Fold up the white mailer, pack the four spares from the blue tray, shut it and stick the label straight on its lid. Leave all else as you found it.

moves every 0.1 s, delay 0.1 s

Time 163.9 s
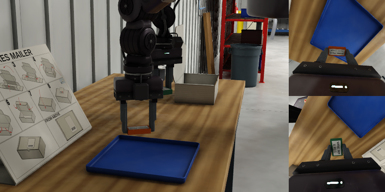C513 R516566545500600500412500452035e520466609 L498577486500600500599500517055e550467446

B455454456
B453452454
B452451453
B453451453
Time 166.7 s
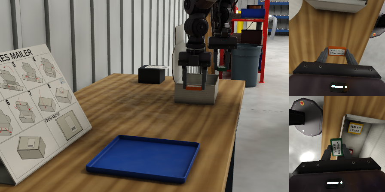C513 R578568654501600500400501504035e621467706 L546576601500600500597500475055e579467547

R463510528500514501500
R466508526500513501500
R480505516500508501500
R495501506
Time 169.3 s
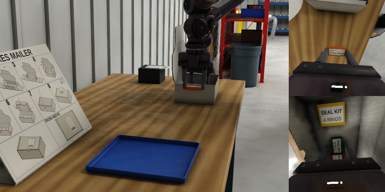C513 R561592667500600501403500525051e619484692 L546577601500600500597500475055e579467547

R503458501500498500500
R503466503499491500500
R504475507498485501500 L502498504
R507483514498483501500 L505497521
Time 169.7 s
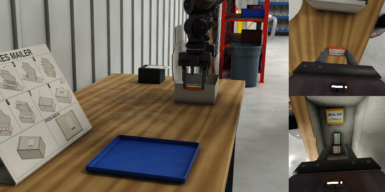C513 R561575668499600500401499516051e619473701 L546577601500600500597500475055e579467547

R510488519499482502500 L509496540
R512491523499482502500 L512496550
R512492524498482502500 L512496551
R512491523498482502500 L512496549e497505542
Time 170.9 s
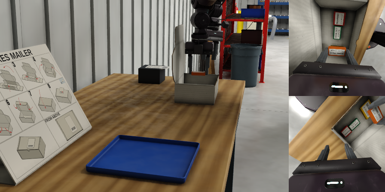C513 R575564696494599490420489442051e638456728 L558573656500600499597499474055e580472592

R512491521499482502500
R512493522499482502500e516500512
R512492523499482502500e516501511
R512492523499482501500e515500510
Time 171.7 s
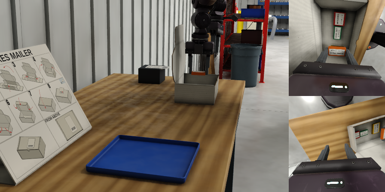C513 R584558715495598483459482411051e653454739 L558573656500600500597500475055e580472591

L500499498
hold
hold
R501498498 L501499498
R500498498 L500499497
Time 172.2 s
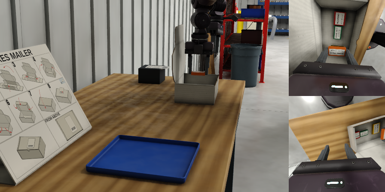C513 R584558714495598483459483411051e653454739 L558573655500600500597500475055e580472591

hold
hold
hold
hold
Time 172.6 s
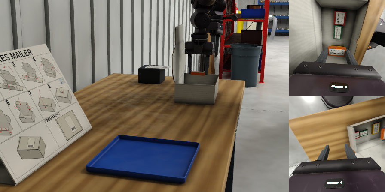C513 R584558714495598483459483411051e653454739 L558573655500600500597500475055e580472591

L502518498
L503537497500500499500
L503543497
L502538499
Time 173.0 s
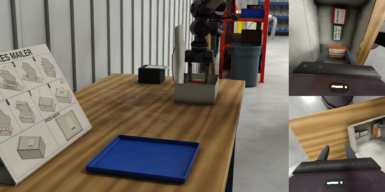C513 R584558714495598483459483411051e653454739 L558584655501600500597499475055e581477593

L501532498500500501500
L501525498
L501514498
L501503498
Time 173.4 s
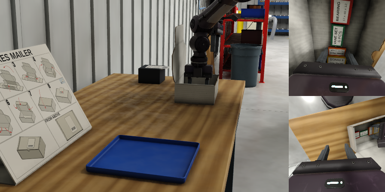C513 R584558714495598483459483411051e653454739 L558598654501600500597499475055e586487598

hold
hold
R501499498500500500481 L501499499500500500518
hold
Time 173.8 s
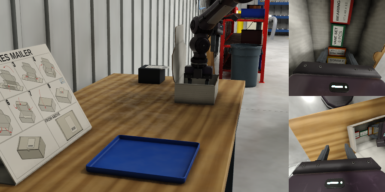C513 R584558714495598483459483411051e653454739 L558598654500600500597500475055e586487598

R501499499
hold
hold
hold
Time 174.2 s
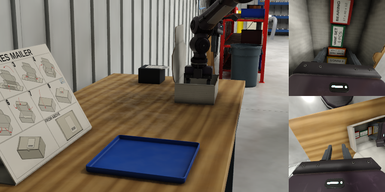C513 R584558714495598483459483411032e653454739 L558598655500600500597500474073e587488599

R500499499500499501500 L501496498
R494495499500493503500 L501481498e494486497
R488491498500487505500 L501464498
R485490498499484507500 L501456498
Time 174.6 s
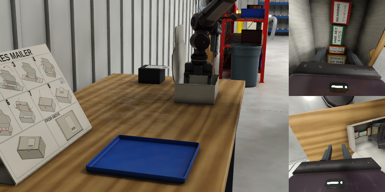C513 R582557714494598482466481408032e653454739 L558592655500600500597500474073e585485597

R484490498498484507500 L502456498
R485490498499484507500e495504498 L502457499501500499500
R485490498499484507500e495505498 L501456499502500499500
R486491499499484506500 L501455499502500499500
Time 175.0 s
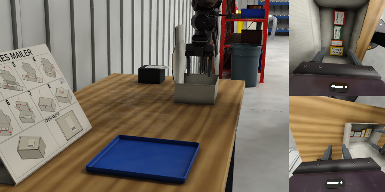C513 R575553714488597478492477403032e652454738 L558573655500600501597500475073e580473591

R485489498499484507500 L502454499502500499500
R485489498499484507500 L501453499503500499500e498469491
R486490498499484507500 L501453499503500498500e500467493
R485490498499484507500 L501451499502500498500e502470494
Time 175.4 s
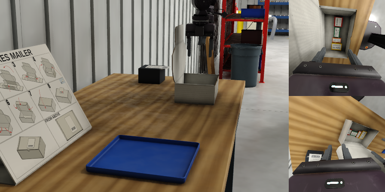C513 R568549714485595473519476405032e650453737 L558552655501600505597500475073e578461584

R486491499499484506500 L500451497502500499500e504468494
R486490498498484507500 L493452491503500499500e505466489
R487490498498484507500 L486457483503500499500e506468485
R487492497499484507500 L478466474503500498500e504479481
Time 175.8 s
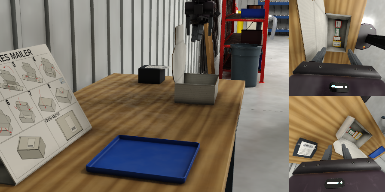C513 R561545714482593466544477413032e646451734 L556531653503600509597499475073e579446579

R488494497499484507500e487507491 L471475468503500498500e502489480
R489497497499484506500e487509492 L467483465503500499500e501495481
R491499498499485506500 L467487464503500499500e501497484
R492500499499484507500 L467490464503500499500
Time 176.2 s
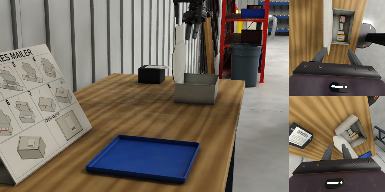C513 R555543713482590461566481428032e642452731 L542521639505599514597499475073e580439569

R494502499499484507500 L469496466503500499500
R496504498499484507500 L475514472503500499500
R497506498499484507500 L482531479503500499500
R497508498498484507500 L490543488503499500500
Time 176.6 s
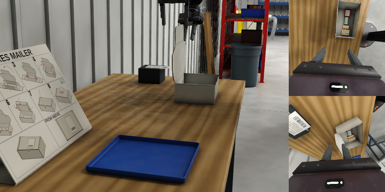C513 R552545713484588455584488447032e638454728 L529524626507598519597498474073e580440562

R498511499498484506500 L497548496503499500500
R500513499499485506500 L502550500503500499500
R501512499499486507500 L502546501503500500500
R502507499499491504500 L502528500
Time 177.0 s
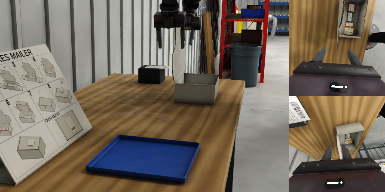C513 R551549713487585450594495466032e634458725 L527543624509597523597497475073e577452561

R502501499500497501500 L502508499
hold
R503499499
hold
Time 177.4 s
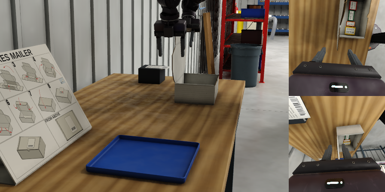C513 R551551712488585448597498474032e633459724 L528550624508597524597498475073e577457560

L501499500
hold
L502499501
L502499500
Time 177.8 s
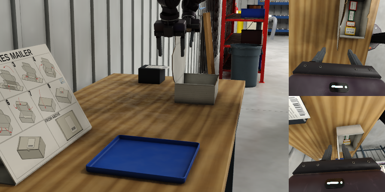C513 R551551713488585448597498474032e633459724 L527550625508597524597498475073e577457560

hold
hold
hold
R501508494 L503509502501500500460
R501516489500500501500 L505519504501500500460
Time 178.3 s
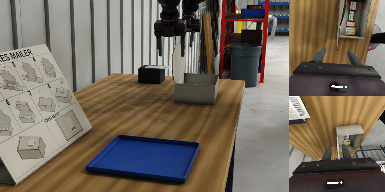C513 R551552712488585448597498474032e633459724 L528550625508597524597498475073e577457560

R500520487 L506523504500500500460
R500518488501499501500 L506520504500500501500
R501510492 L504512502501499501470
L503503500
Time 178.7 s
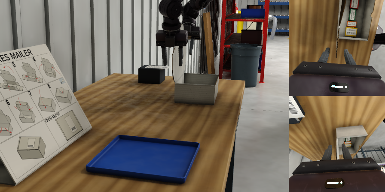C513 R550560707488585449597499475032e632464722 L529560627508597525597499475041e576462562

L502499499500500500500
hold
hold
hold
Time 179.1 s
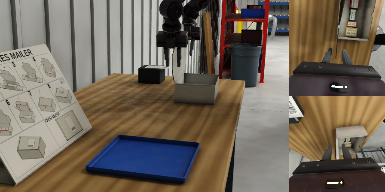C513 R550560707487585449597500475032e632464722 L530560627508596525597499475032e576462562

hold
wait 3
L502499499
R503499500
L502499499
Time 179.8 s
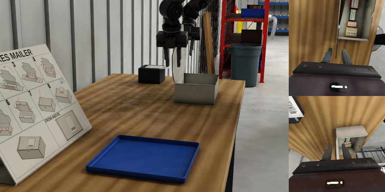C513 R550560707487585449597499475032e632464722 L530560627508596525597499475032e576462561

hold
hold
R501499499500500500468 L502499499500500500468
hold
R502499499
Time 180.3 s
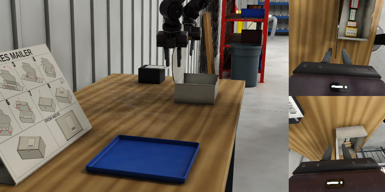C513 R550560707487585449597499475032e632464723 L530560627508596525597499475032e576462561

hold
hold
hold
R502499499500502500500 L502499499500499500500
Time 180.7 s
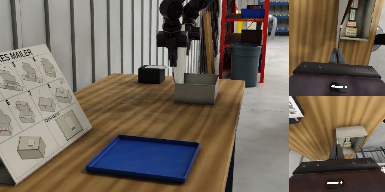C513 R550560707487585449597499475003e632464722 L530560627508596525597499475003e576462561

R506499498500508500500e507505509 L505499499500492500500
R509499497500515500500 L509499499500485500500
R511499496500518501500 L511499499500482500500
R511499496499519500500 L512499499500481500500
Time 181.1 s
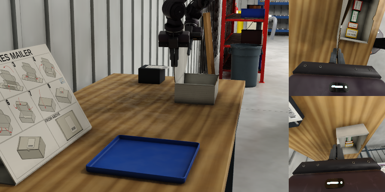C513 R552560707481585451593499463002e637464728 L531560626504597526599499487002e577463557

R509499495499519500500 L511499500500481500500e501501492
R508499494499519500500 L510500501500481499500
R508499493499519501500 L510500501500481499500
R508499493499518501500 L510500502500482500500
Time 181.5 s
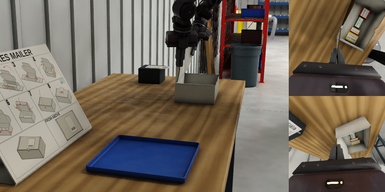C513 R556560705468585459578500438002e647465736 L535560627496597526599500516002e578464551

R507499492499518500500 L510499502500482499500
R506499492499518500500 L510499503500481499500
R506499491500518501500 L509500504500481500500
R506499491500519501500 L509500504500482500500
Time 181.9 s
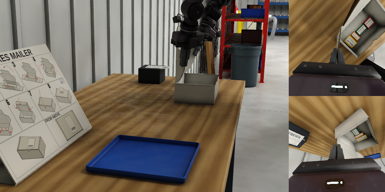C513 R558560702459585468560500420002e654466740 L539560627490597524592499540002e578466549

R505499491500518500500 L509499505500482499500
R504499491500518500500 L509500505500481499500
R503499490500518500500 L508500506500481500500e497501512
R503499490500518500500 L507500506500482500500
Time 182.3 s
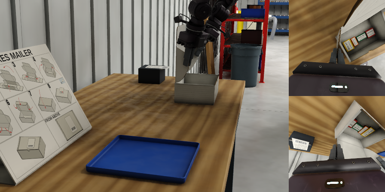C513 R560560698450585484532500405002e656468741 L543560630483597519574500568002e578468550

R503499490500518500500e488502494 L506499506500482500500
R502499490500518500500e485501492 L506499507500482499500
R501499490500518500500 L506500507500482500500
R501500490500518501500 L506500507500481501500
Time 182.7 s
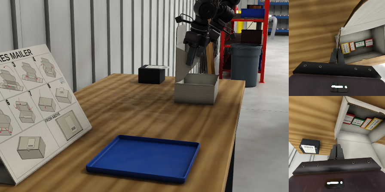C513 R561560694448585498503500400002e652469739 L545560633478597514552500586002e577469555

R502501490501518504500 L507501507501482503500
R504502490501517506500 L508503506502484506500
R506505491501514509500 L509505504503486509500
R507507492502511513500 L510507503504488512500
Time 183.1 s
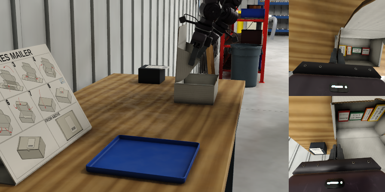C513 R562561690445582514476500403002e646473735 L548561636470595508526500596002e577471561

R509509493503506515500e499508498 L511509501505493514500
R510510494504502517500e497500498 L511511498505498516500
R510511495504501517500e488493492 L510511498505500517500e504520493
R509511497504500516500e476488482 L509511498504500516500e506525492
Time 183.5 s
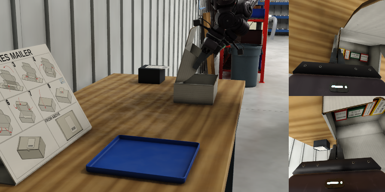C513 R565565687430567524466497406002e645476734 L552565637449585510516497599002e577476561

R507509498504499512500 L507509498503500512500e505519493
R504507499503499509500e480496481 L504507498502501509500e503510495
R502506499502499507500e490509488 L503505498501501507500e502506497
R503506498502498506500e502525497 L504505498501501507500e501503498
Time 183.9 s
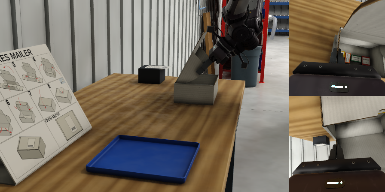C513 R567569687418550527466495406002e635472726 L554569636433573515517495598002e579484558

R504506499502499507500e512541501 L505505499502501507500e500499501
R506508501504498509500e514550497 L505507499502502509500e498493509
R506509502505497511500e513550490 L505508499501503511500e495490518
R505507501505498509500e508536489 L503507498501502509500e496490518
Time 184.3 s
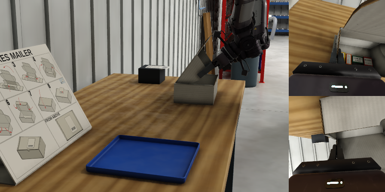C513 R568572687412540527469495405002e637487724 L556572636425564517519495598002e579484558

R503503500 L501502498501501504500
hold
L501499499
R501500500500500501500
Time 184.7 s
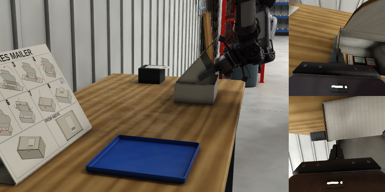C513 R570574687409532526471497404002e639496721 L556574635420557520522497598002e578481563

hold
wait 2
R501499499 L501499500500500500540
L501499500500500500540
L501499499500500500540
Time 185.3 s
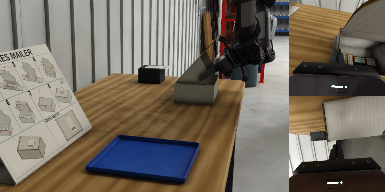C513 R570574687409531526471497404002e639496721 L556574635420557519522497598002e578481563

L501499499501500500540
L501499500501500500537
hold
hold
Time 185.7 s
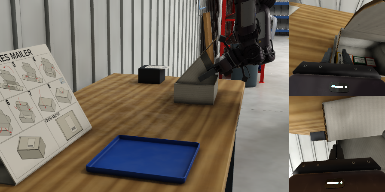C513 R570574687409531526471497404002e639496721 L556574635420557520522496598042e578481564

hold
hold
hold
L510497496498501499500
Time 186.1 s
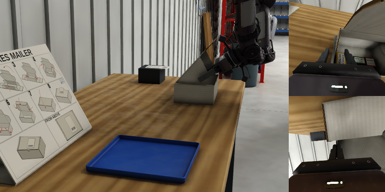C513 R570574687409531526471497404002e639496720 L556574635420557520522496598050e578481564

L526492490497503498500e504506480
L530487485495506496500e503500473
L522484481493509494500e502487472
L511481480492512494500e503475471
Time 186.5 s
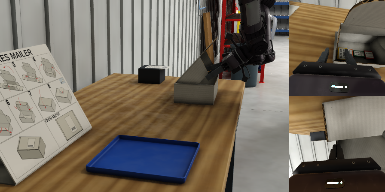C513 R570574687409531526471497404002e639496721 L565571632423561521526500596050e579482556

L505481479491513493500e505471469
L502481482490513493500e506475470
L500480486490513494500
L499480491490514495500
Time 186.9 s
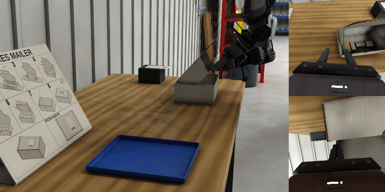C513 R570574687409531526471497404002e639496721 L568563623435571526545509589050e581470543

L498480495491514495500
L497479498491514495500e504478492
L497479498490514496500
L497479499490514496500
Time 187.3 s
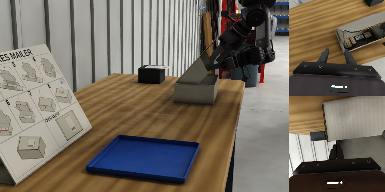C513 R569574687409531526471497404002e639496721 L566554620447580528564517575050e584461535

L497479500490514495500
L497480502490514495500
L498481506491514496500
L498483510491514496500
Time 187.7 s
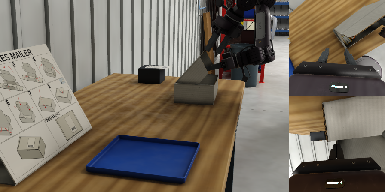C513 R569574687409531526471497404002e639496721 L565545620458587526580522556050e585453535

L499483513491515497500e495483521
L499483517491515497500
L500485520491514496500
L500486521491514496500
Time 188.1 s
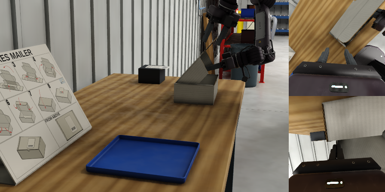C513 R569574687409531526471497404002e639496721 L564537626468592522592524533050e583446542

L500486521491515497500
L501488522491515497500e497484535
L501490522491515497500e499484538
L501496527492515498500e500490543
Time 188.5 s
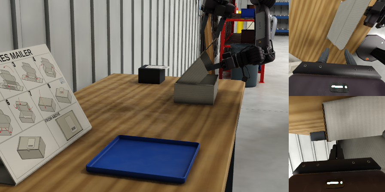C513 R569574687409531526471497404002e639496721 L563532636478596515597521508050e581440556

L501504537493514499500
L500509542493513499500
L501512541494512499500
L502510530496509500500
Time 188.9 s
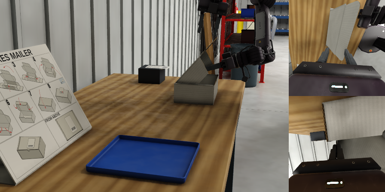C513 R569574687409531526471497404002e639496721 L563533651483598507597518484050e582438578

L502504512
L500500501
R501499498 L500499497
hold
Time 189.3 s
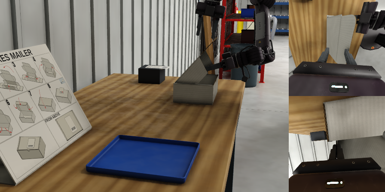C513 R569574687409531526471497404002e639496720 L564536660484599504595517475050e583440588

hold
L499505500500501500500
L498510499500502501500
L503510498501502504500
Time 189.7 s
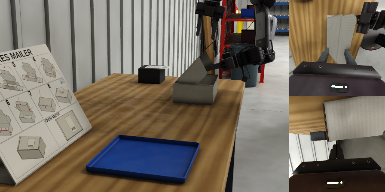C513 R569574687409531526471497404002e639496720 L563536660484599504595517475050e583440588

L509508496502501507500
L512508495503500509500e500498499
L511509495503500511500
L510511496503500511500
